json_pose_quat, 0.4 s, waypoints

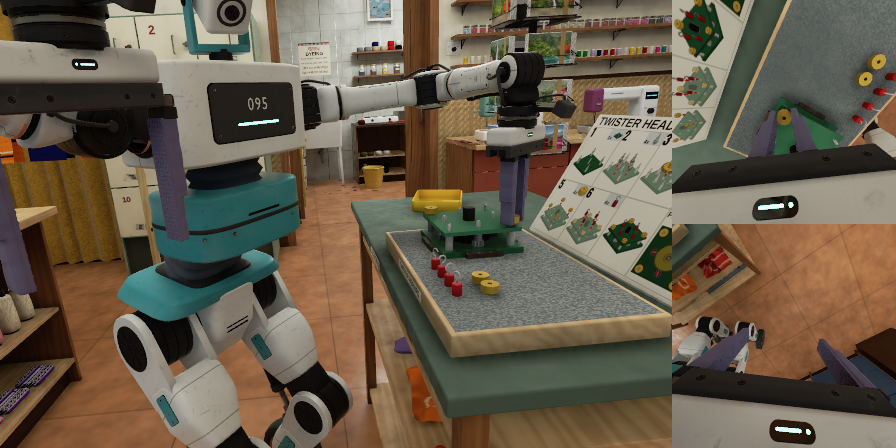R 331 -386 218, 0 0 -100, 0 -100 0, 128. L 522 263 103, 0 0 -100, -24 -97 0, 26. Base. Camera 707 -564 333, -56 78 -28, 82 57 -6
{"right": {"position": [0.331, -0.386, 0.218], "rotation": [0.000, 1.000, -0.001, 0.000], "gripper": 0.128}, "left": {"position": [0.522, 0.263, 0.103], "rotation": [0.000, 0.993, -0.119, 0.000], "gripper": 0.026}, "base": [0.000, 0.000, 0.000]}

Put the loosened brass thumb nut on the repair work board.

{"right": {"position": [0.330, -0.386, 0.218]}, "left": {"position": [0.522, 0.263, 0.105], "rotation": [0.000, 0.934, 0.357, 0.000], "gripper": 0.000}}
